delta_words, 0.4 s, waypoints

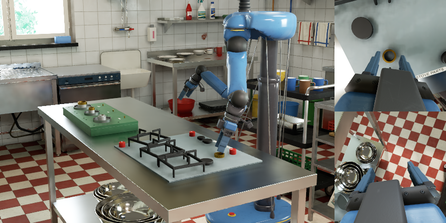R 109 615 3096, -48 82 29, 52 0 85, 94. L 219 600 1901, -35 94 -1, -3 0 100, 55. Base. Camera 650, 0 23 97, 100 1 0

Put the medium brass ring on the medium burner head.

R right 0 L left 1 down 24 near 1 tipaway 0 B500500500
